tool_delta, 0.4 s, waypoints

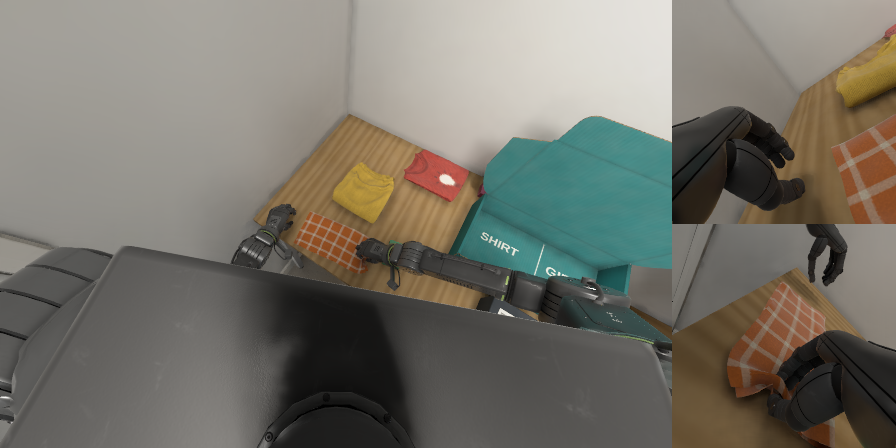R 98 727 200, -7 100 4, -84 -8 53, 12, tips 14 31 102, 17 54 104, 4 57 104, -11 55 102, -23 57 92. L -150 685 328, 20 88 44, -19 47 -86, 19, tips 13 -23 104, 17 -55 105, 4 -55 105, -10 -55 102, -23 -58 92. Base. Camera 1537, 0 91 41, 100 0 0

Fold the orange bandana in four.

R499507502496500500488t501513496i500492498m500494499r500496500l500497500 L499500501500500500501t500500500i500501500m499500500r500500500 B500500500
